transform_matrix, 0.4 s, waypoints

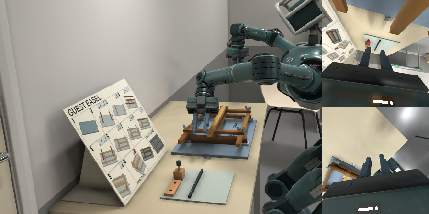R 362 -253 976, 0 -1 -100, -65 -76 1, 24. L 420 446 894, 0 70 -71, -100 0 1, 27. Base. Camera 151 1701 1323, 30 -92 -26, -95 -29 -6
right matrix: 0.758 -0.653 -0.004 0.362 -0.653 -0.758 -0.008 -0.253 0.002 0.009 -1.000 0.976; gripper: 0.024
left matrix: -0.005 -1.000 -0.004 0.420 -0.714 0.001 0.700 0.446 -0.700 0.006 -0.714 0.894; gripper: 0.027
base: 0.000 0.000 0.000

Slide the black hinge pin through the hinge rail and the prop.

left matrix: -0.001 -1.000 0.004 0.454 -0.529 0.004 0.849 0.588 -0.849 -0.002 -0.529 0.865
